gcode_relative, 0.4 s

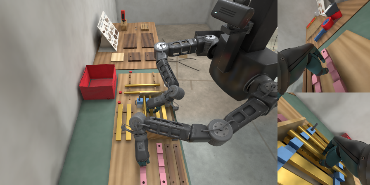R 524 -12 865, 6 -19 -98, 96 -24 11, 8, tips 15 30 124, 15 62 126, 7 45 63, -11 42 56. L 668 261 850, -17 5 -99, -26 -97 0, 11, tips 15 -28 124, 15 -65 125, 6 -43 74, -10 -40 66. Base. Camera 780 605 1698, -19 -68 -70, -96 29 -1

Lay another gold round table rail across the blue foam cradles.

T1 G91 G1 X-0.4 Y-3.3 Z38.1 A0.0 B0.0 C2.7 S10.7
T1 M100 (thumb) 0.0 -1.1 0.0
T1 M100 (index) -1.0 2.5 0.1
T1 M100 (middle) 0.0 -1.6 3.5
T1 M100 (ring) 0.0 -1.4 4.0
T2 G91 G1 X0.0 Y0.0 Z0.0 A0.0 B0.0 C0.0 S11.5
